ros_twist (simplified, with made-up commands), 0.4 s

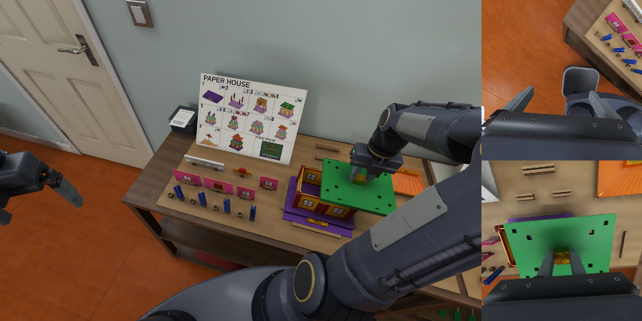R 294 -467 189, 0 0 -100, -55 -83 0, 29. L 324 278 362, 0 0 -100, 0 -100 0, 110. Base. Camera 45 -22 726, 60 -18 -78, -29 -96 0

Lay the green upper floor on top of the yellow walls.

right_twist: {linear: {x: 0.001, y: 0.003, z: -0.009}, angular: {x: 0.00, y: 0.00, z: 0.00}}
right_gripper: {position: 0.000}
left_twist: {linear: {x: 0.000, y: 0.000, z: 0.000}, angular: {x: 0.00, y: 0.00, z: 0.00}}
left_gripper: {position: 0.110}
cmd_vel: {linear: {x: 0.000, y: 0.000}, angular: {z: 0.000}}
